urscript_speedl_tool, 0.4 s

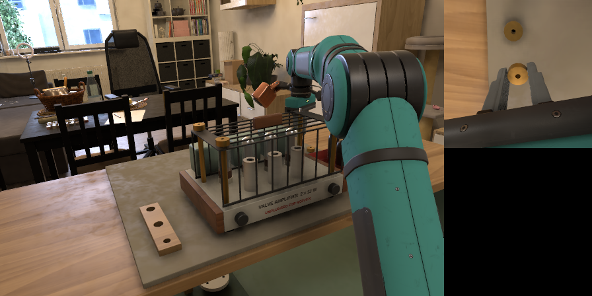R 240 327 999, 0 100 0, -71 0 -70, 26. Camera 399, -2 35 94, 100 6 0

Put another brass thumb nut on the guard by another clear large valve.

speedl(in_tool([0.078, 0.147, -0.164, -0.01, -0.01, -0.64]), a=5)
rq_move(255)
